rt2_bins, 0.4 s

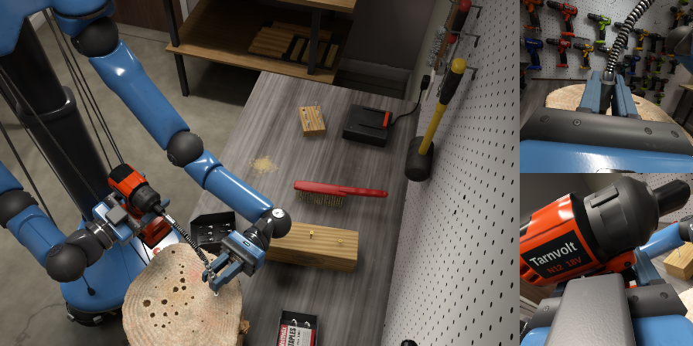R 520 210 393, -42 91 0, 85 39 -35, 67. L 721 263 291, 41 -88 22, -90 -43 -2, 21. Base. Camera 1134 203 1214, -55 24 -80, 42 91 -2

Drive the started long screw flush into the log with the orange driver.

0 128 128 128 129 128 129 44 128 128 128 128 128 128 255 128 128 128
